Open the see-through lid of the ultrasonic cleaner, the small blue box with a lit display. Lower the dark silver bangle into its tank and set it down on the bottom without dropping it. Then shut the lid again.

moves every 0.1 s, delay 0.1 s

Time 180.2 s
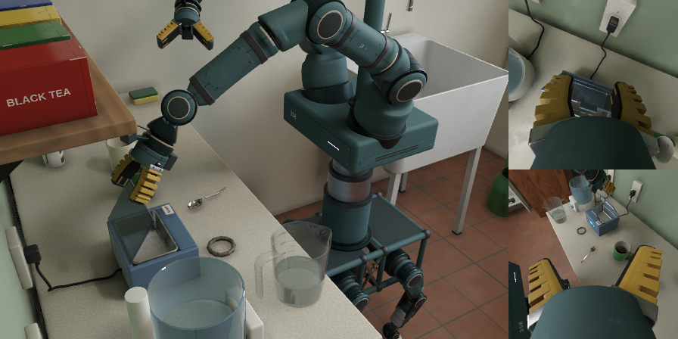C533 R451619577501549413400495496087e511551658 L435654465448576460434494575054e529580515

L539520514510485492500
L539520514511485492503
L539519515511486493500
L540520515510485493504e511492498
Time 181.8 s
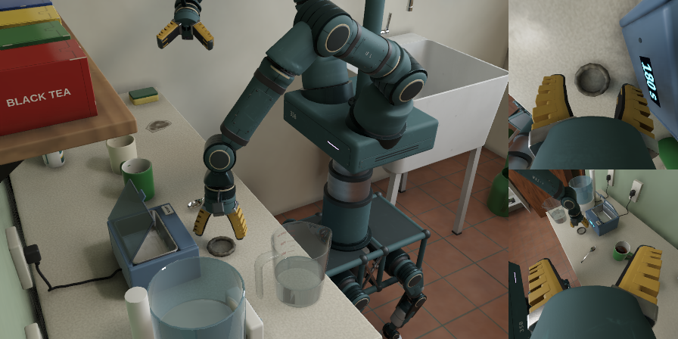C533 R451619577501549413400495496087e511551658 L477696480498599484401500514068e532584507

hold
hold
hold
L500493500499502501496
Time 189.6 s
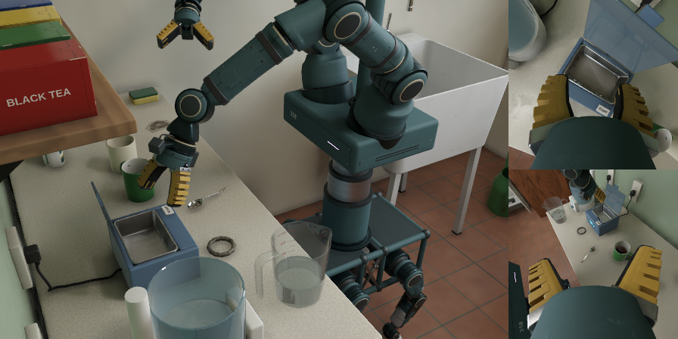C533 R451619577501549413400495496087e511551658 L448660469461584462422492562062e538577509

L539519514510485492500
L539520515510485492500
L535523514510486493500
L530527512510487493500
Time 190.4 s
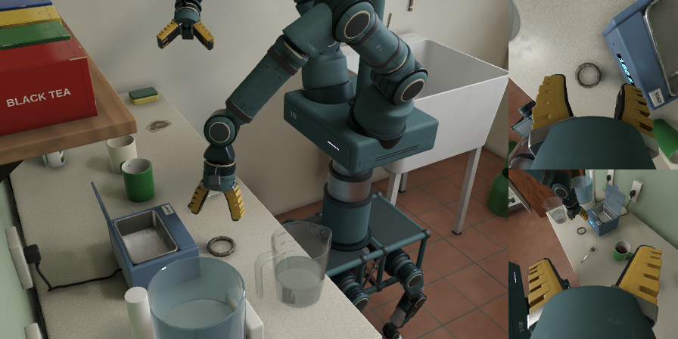C533 R451619577501549413400495496087e511551658 L476683480492597479402497521067e540578506

L500528501503495497500
L500519500502496498500
L500508500
L500502500
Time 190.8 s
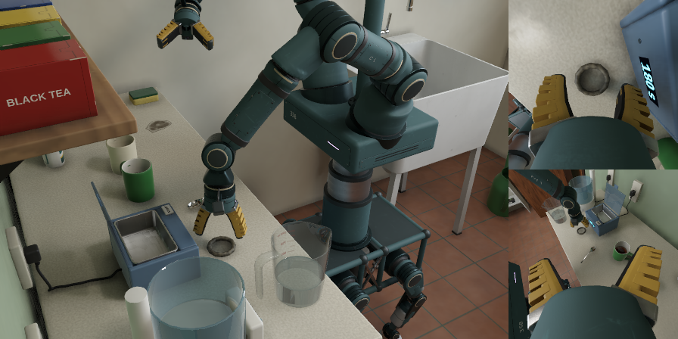C533 R451619577501549413400495496087e511551658 L477695481498599484401500513067e535586503

hold
hold
hold
L500506500504500500500
L500513500508500500500
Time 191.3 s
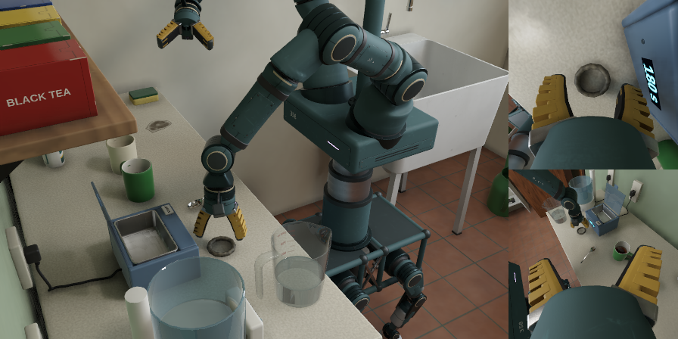C533 R451619577501549413400495496087e511551658 L477696481499599485401500512067e534587503

L500519499509500499500
L500520499507500499500
L500517501504500500500
L500513501
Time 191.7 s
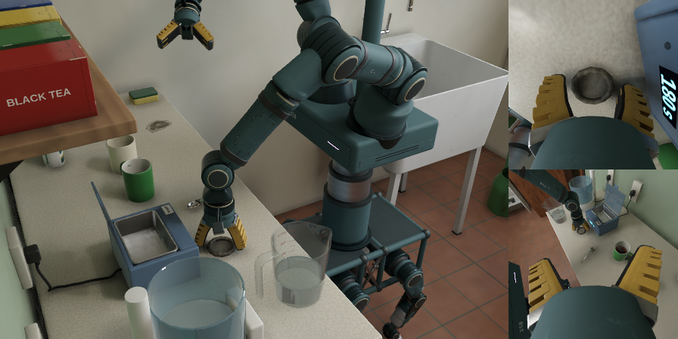C533 R451619577501549413400495496087e511551658 L477704480500600496401500512067e535594497

L500509500
L500506499
L500506499
L501506499500501500490
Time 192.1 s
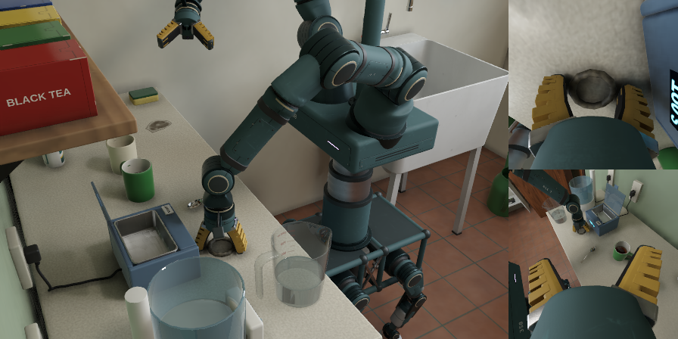C533 R451619578501549413400495496087e511551658 L477706481500600496401500512067e534597496

L501506499500501500490
L501506499500501500490
hold
hold
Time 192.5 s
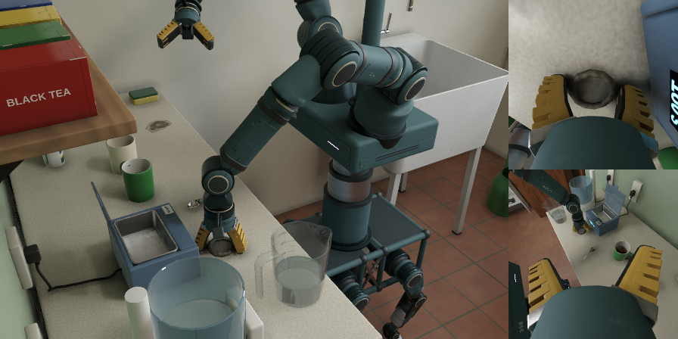C533 R451619578501549413400495496087e511551658 L477706481500600497401500512067e534597496

L501506499500500501492
hold
hold
hold
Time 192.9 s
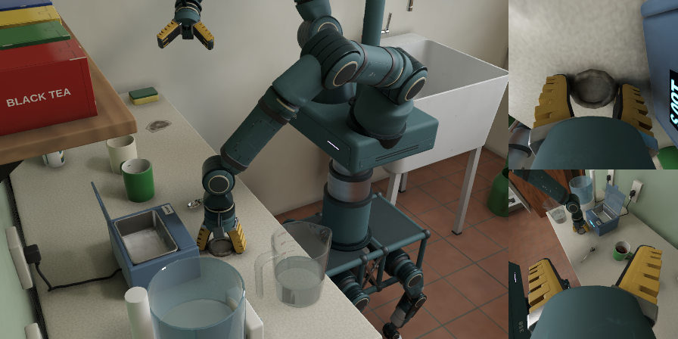C533 R452619578501549413400495496087e511551658 L477706481499600497401500512062e534597496

hold
hold
hold
L499505500
L499503500
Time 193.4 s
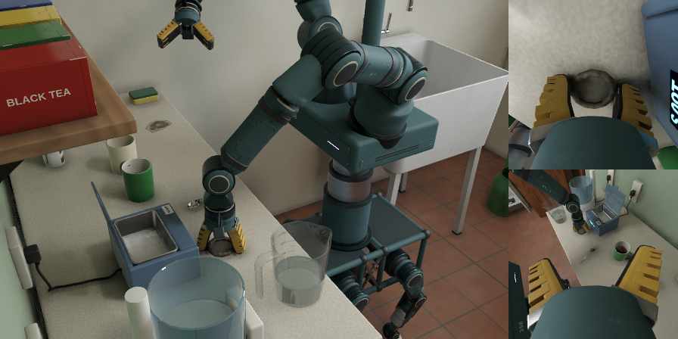C533 R452619578501549413400495496087e511551658 L477706481499600497401500512062e535597496

L499497500500501500500
L499489500500501501508
L500477499499502501500
L501467500498503501500e509477507
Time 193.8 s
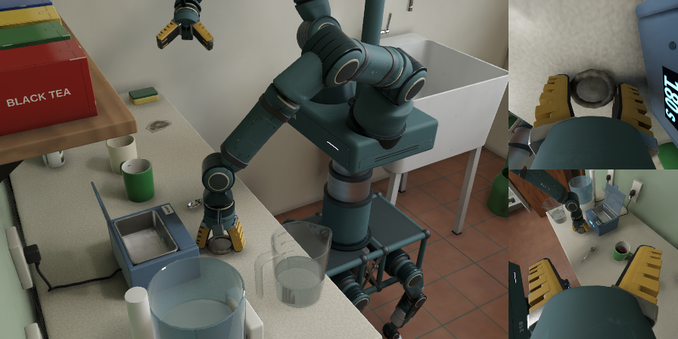C533 R451619577501549413400495496087e511551658 L477703480499600497401499513060e535595496

L500460500498505501500e512473509
L498458499498506501506
L495461498498508501500
L491468497497510502500
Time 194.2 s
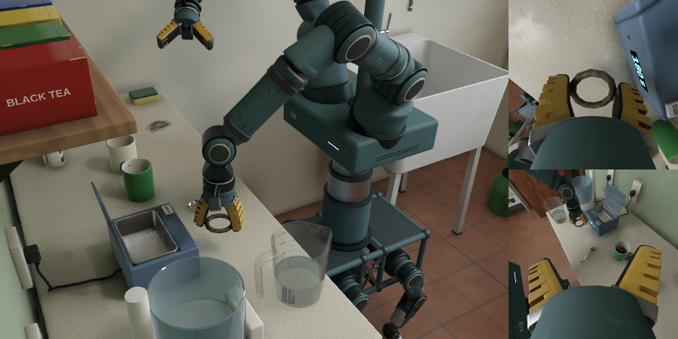C533 R451619577501549413400495496087e511551658 L476686480496600494402498521060e541585499

L484476495495513503500
L478484493494515503500
L475489492494516504500
L474492491494517505500
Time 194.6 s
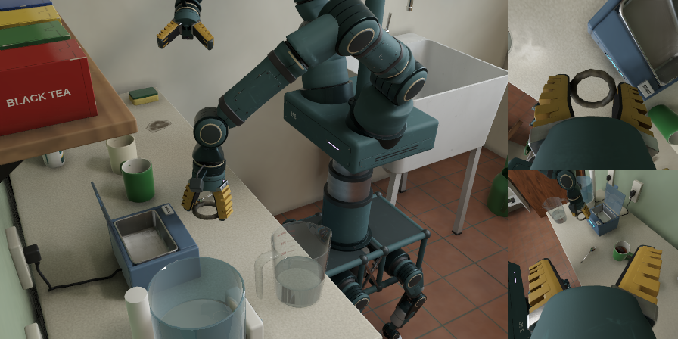C533 R451619577501549413400495496087e511551658 L469676478491599488409496540060e542581500

L474495491494518505500
L472496491494517504500
L471499490494516504500
L470501490494517505500
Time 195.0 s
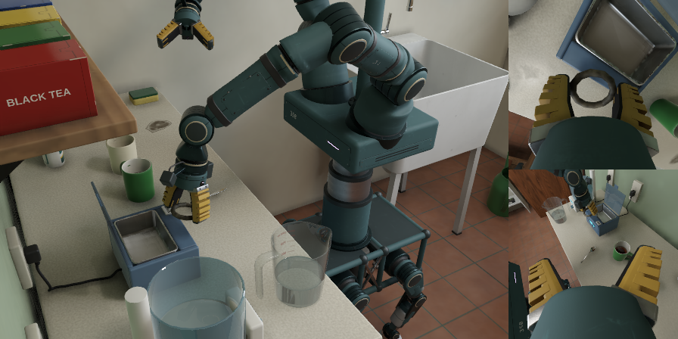C533 R451619577501549413400495496087e512551658 L457674474481597483422495563060e539585499

L470503490494517505500
L470503491494517505500
L472503491494516504500
L475503492495514504500
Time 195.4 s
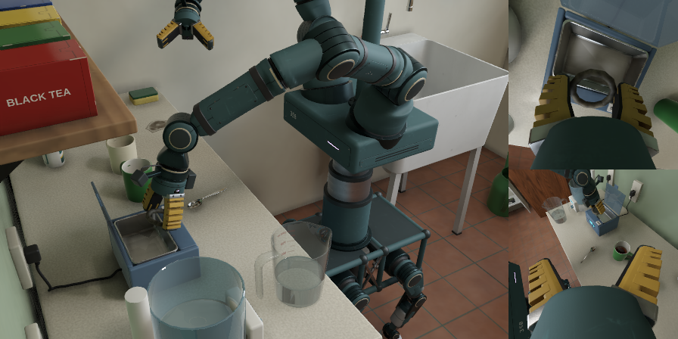C533 R451619577501549413400495496087e512551658 L444675470470594481441497581060e534594498

L482502494496510503500
L488502496497507502500
hold
L498500499
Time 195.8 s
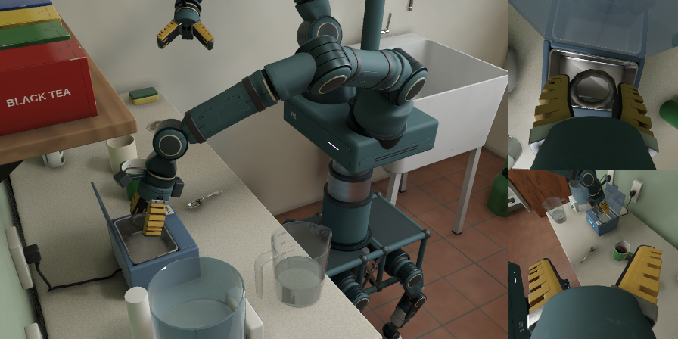C533 R451619577501549413400495496087e512551658 L437676467464592481453500588060e531601497

hold
hold
hold
L499507500
L498515499
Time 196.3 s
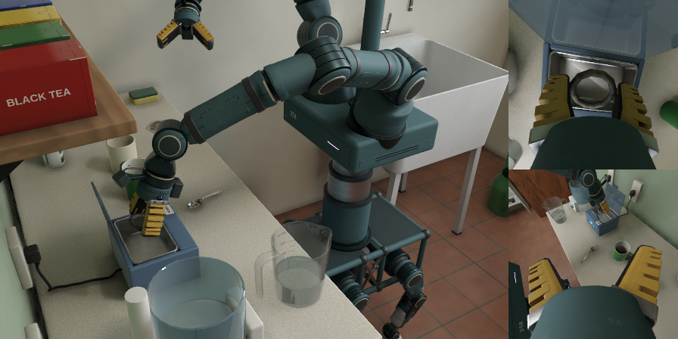C533 R451619577501549413400495496087e511551658 L437676467464591481453500588060e531601497

L497525499500501499500
L497530498
L499530499
L500525499
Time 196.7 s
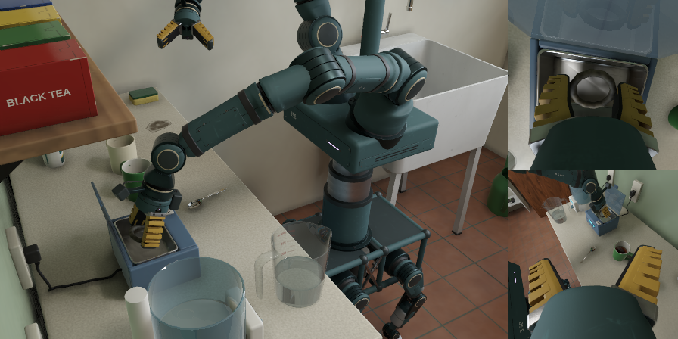C533 R451619577501549413400495496087e511551658 L436686467465592482453500588060e528608496

L500518500
L500512500
L500507500
L501506500500500499510
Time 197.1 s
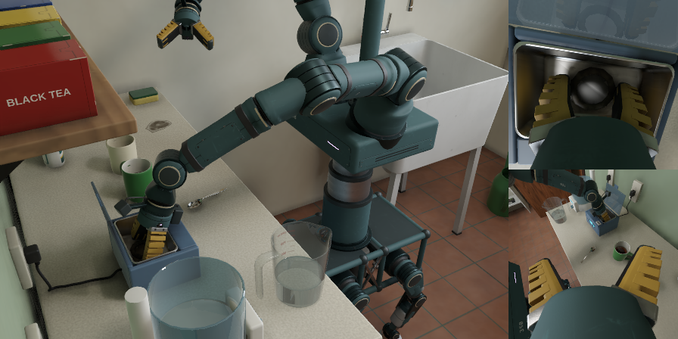C533 R451619577501549413400495496087e511551658 L436694467465592481453500588058e526612496

L501506500501500499507
hold
hold
hold
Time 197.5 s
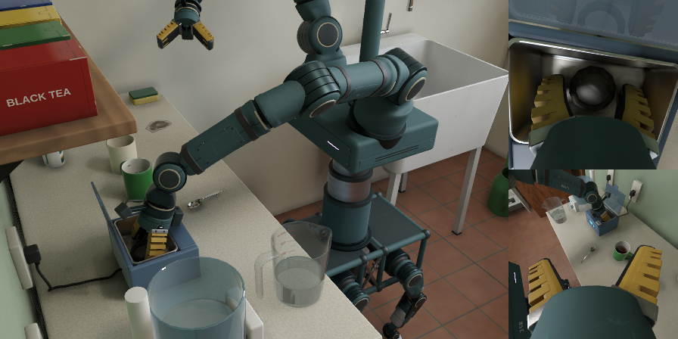C533 R451619577501549413400495496087e511551658 L436695467465592482453500588068e526614496

hold
hold
L499501500
hold
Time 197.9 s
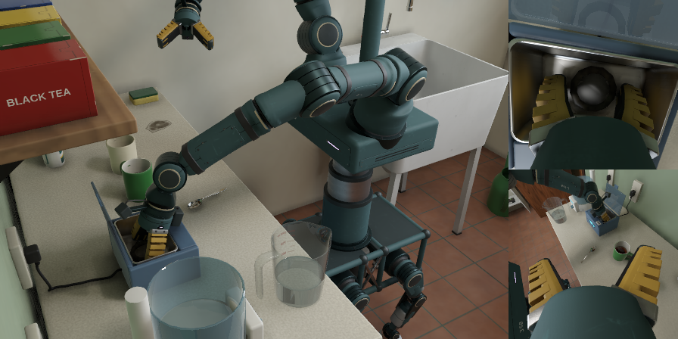C533 R451619577501549413400495496087e511551658 L436695467466592482453500588066e526614496

hold
L500495501500500501500
L501488501499500502496
L502475501498500503500e506476503
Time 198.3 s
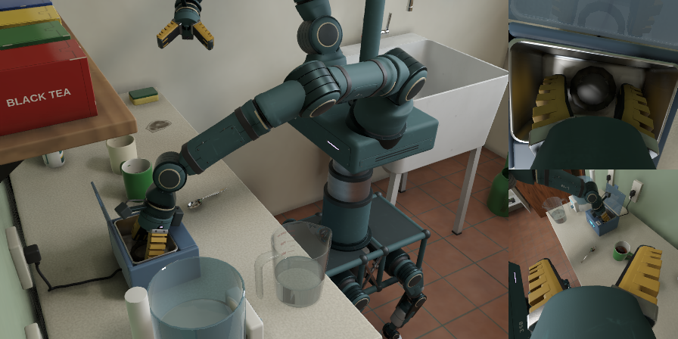C533 R451619577501549413400495496087e511551658 L436695467465592482453500588066e526613496

L502464501497500505500
L499454500495500509500
L495452497494500512500
L489450494493500514500
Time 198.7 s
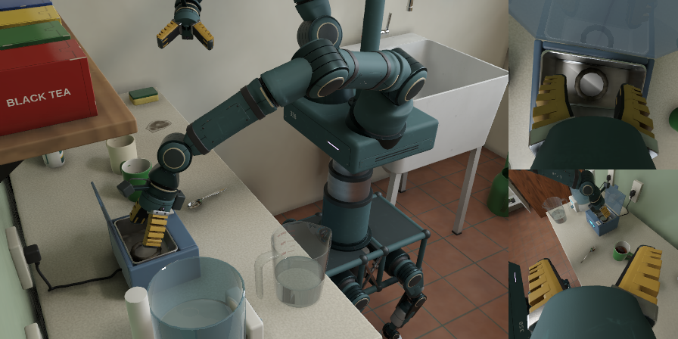C533 R451619577501549413400495496087e511551658 L437681467458588477453500588066e531600497

L484450492492500515479
L482454492493500515500
L484457491493500514500
L488468493494500510500
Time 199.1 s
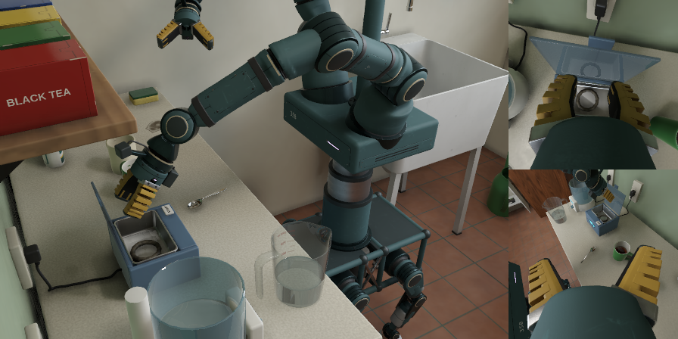C533 R451619577501549413400495496087e511551658 L431659464440573468453500588045e534589501

L491477496496500507500
L496490498498500504500
hold
hold
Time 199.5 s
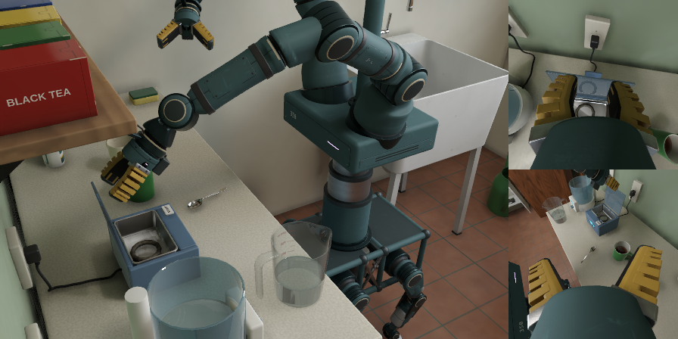C533 R451619577501549413400495496087e512551658 L427649462432564464453500588045e534586504

hold
L500500500
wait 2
L495502497
L488504494
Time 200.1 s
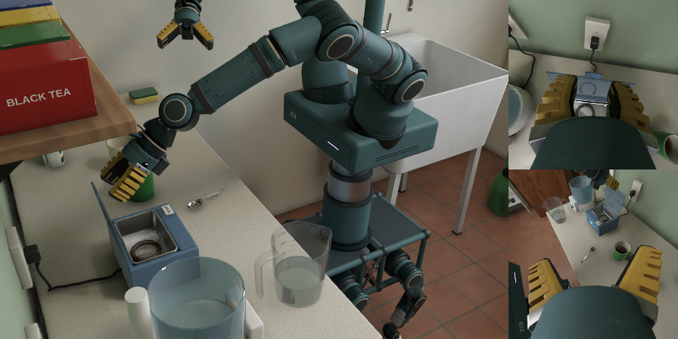C533 R451619577501549413400495496087e512551658 L427649462432564464453500588045e534586504

L482507491
L480507490
L486506492
L492503495500500500500
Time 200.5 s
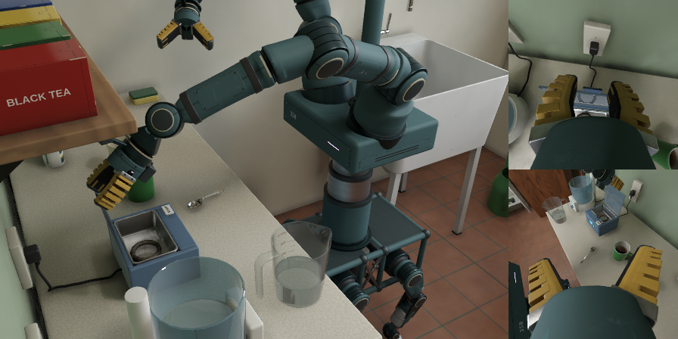C533 R451619577501549413400495496087e512551658 L419652458432564464453500588045e530595501

L496501497
hold
hold
L500499501500500500477
hold
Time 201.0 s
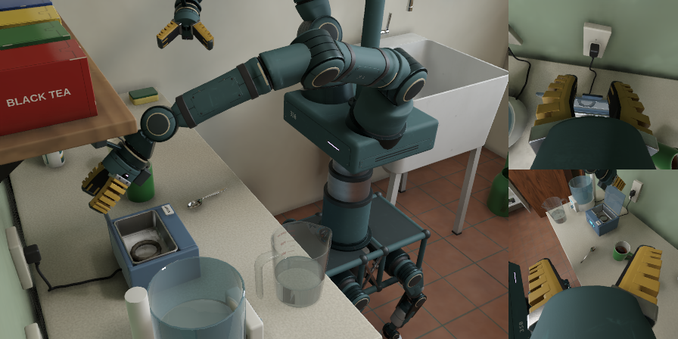C533 R451619577501549413400495496087e512551658 L418653457432564464453500588045e528599501

hold
hold
hold
hold
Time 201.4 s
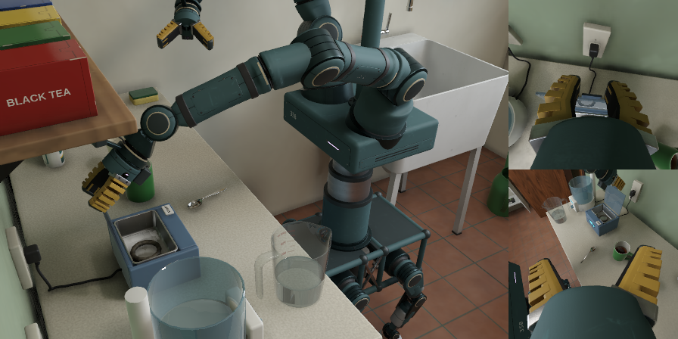C533 R451619577501549413400495496087e511551658 L418652457432564464453500588029e528598501

L501500500
L507500503501500498500
L515500508502500496495
L524502513503500494500
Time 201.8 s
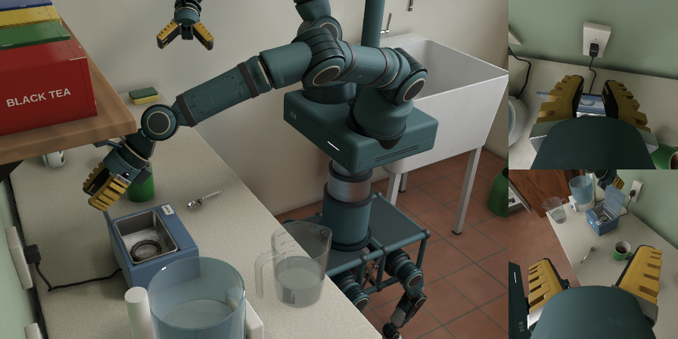C533 R451619577501549413400495496087e512551658 L419652458433565464453500588029e529597501

L531505516504500493500e517473503
L533510517504500492500
L532515517504500491500
L529519515505500491500
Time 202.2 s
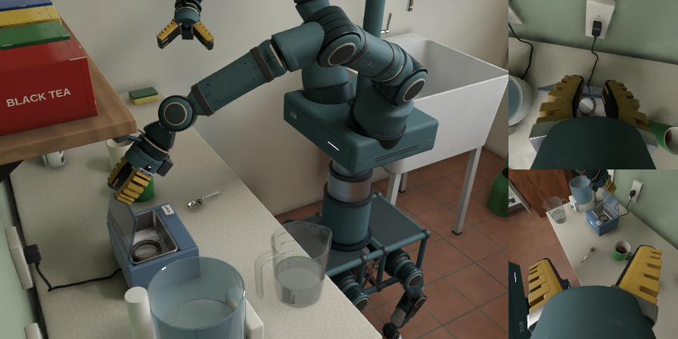C533 R451619578501549413400495496087e511551658 L431653464439572468453500588029e536587502

L527523514505500491510
L524527512504500491506
L521530511504500492500
L517532509505500492500
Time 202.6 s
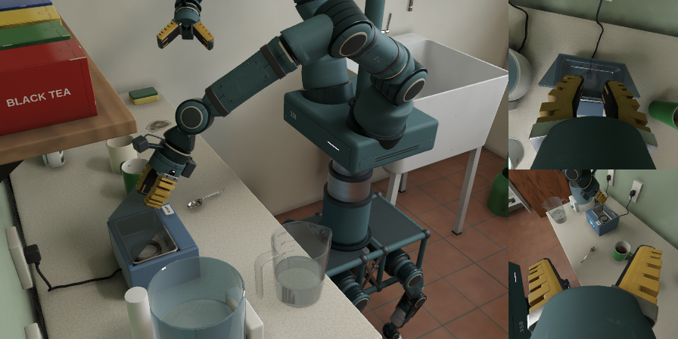C533 R451619578501549413400495496087e512551658 L443662470449581473453500588029e540583501

L513531506504500492500
L509529504504500493500
L506526503503500494500
L502520501502500495500
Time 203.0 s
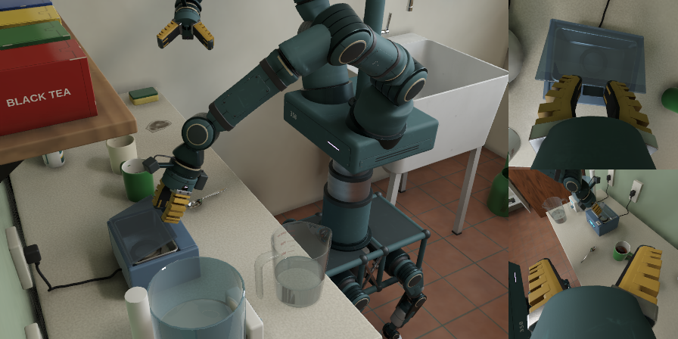C533 R451619578501549413400495496087e512551658 L449675473458588478453500588034e539587499

L500514500502500497500
L500509500
L500506500
L500503500500500499500
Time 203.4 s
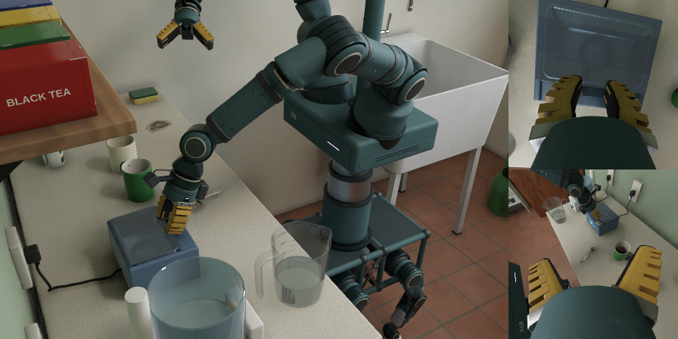C533 R451619577501549413400495496087e512551658 L450682474462591480453500588034e537591497

L500502500
hold
hold
L502497501
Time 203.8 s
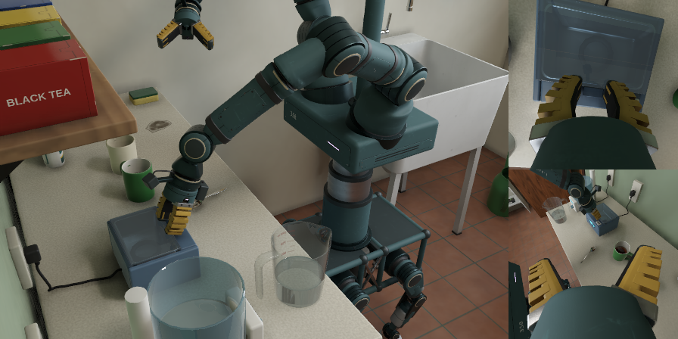C533 R451619578501549413400495496087e512551658 L449682474463591480453500588034e537592497

L504490502500500500519
L507480504499500502500
L512472507498500504540
L518470510496500507540
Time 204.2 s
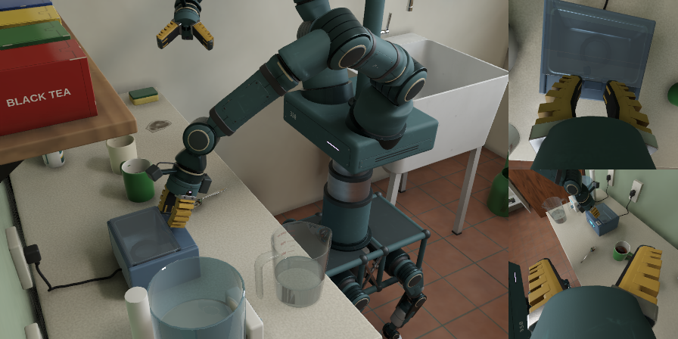C533 R451619577501549413400495496087e512551658 L452677475461590479453500588034e539588498

L522469512495500509540
L522473512495500510535
L519479510495500509500e508466533
L516482509496500507500e505472533
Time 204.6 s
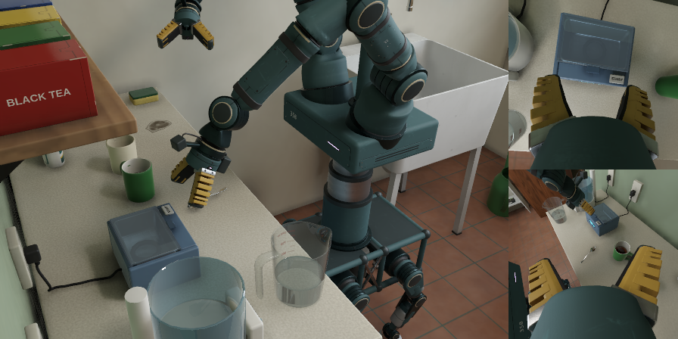C533 R451619578501549413400495496087e512551658 L461664480450582473453500588075e547571507

L513486508498500505500e509482518
L510491505499500504500
L505496501
hold
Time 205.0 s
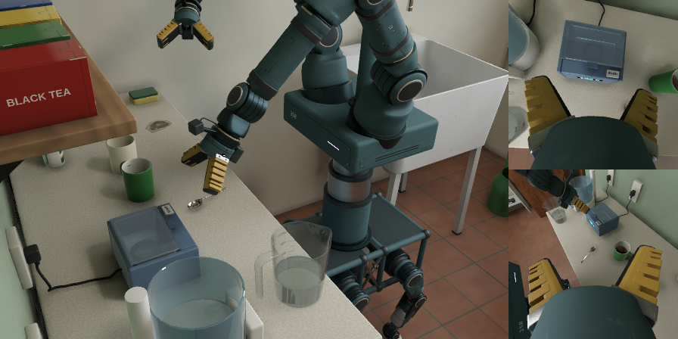C533 R451619577501549413400495496087e511551658 L466659482443577470453500588087e551563515

hold
hold
hold
hold
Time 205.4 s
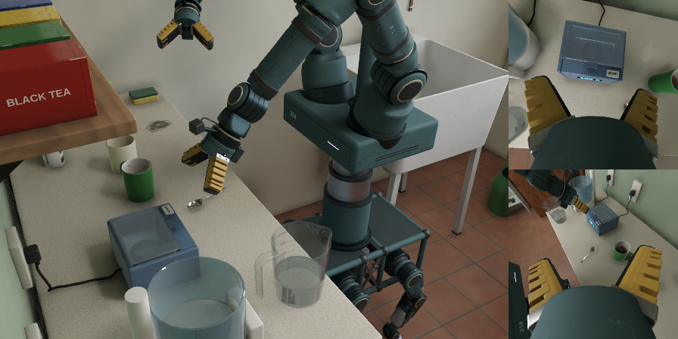C533 R451619578501549413400495496087e511551658 L466659482443577470453500588087e552563514

hold
hold
hold
hold
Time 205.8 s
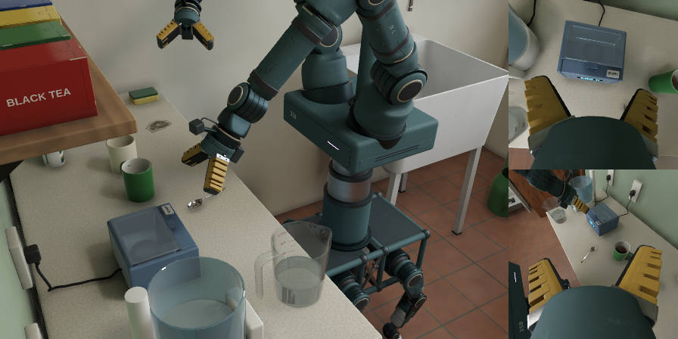C533 R451619578501549413400495496087e512551658 L466659482443577470453500588087e552563514

hold
hold
hold
hold
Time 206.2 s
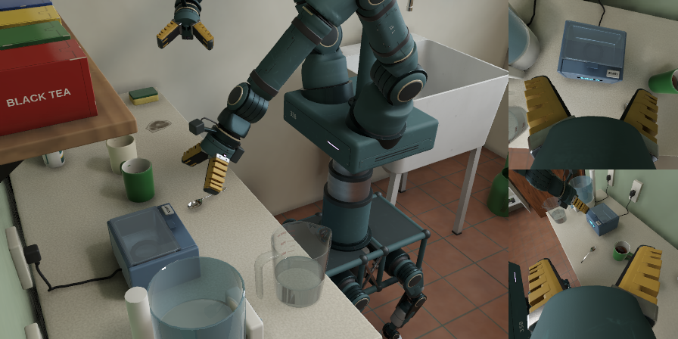C533 R451619578501549413400495496087e511551658 L466659482443577470453500588087e552563514

hold
